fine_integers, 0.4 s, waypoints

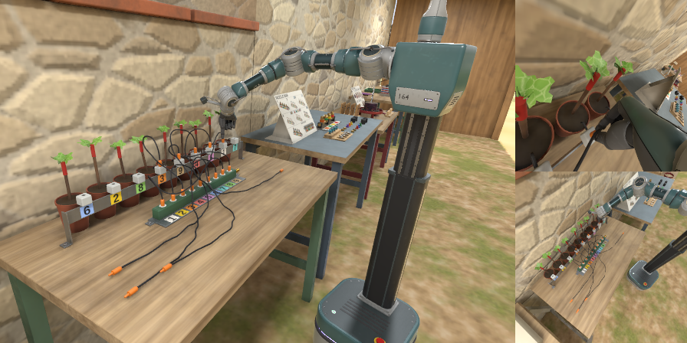R 276 -738 165, 4 -5 -100, -71 -70 0, 0, tips 15 40 125, 16 54 126, 6 44 67, -10 41 60, -21 40 54. Base. Camera 1205 356 558, -68 -63 -37, -69 72 6
27571,-73793,16524,28723,-12008,841,0,1543,4003,12546,1615,5406,12631,634,4401,6708,-964,4123,6006,-2124,4031,5431,0,0,0

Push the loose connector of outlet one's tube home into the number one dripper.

27531,-73558,15732,28822,-11979,715,0,1519,5081,12232,1843,4178,12241,630,4396,6750,-974,4143,5987,-2089,4029,5421,1,5,0
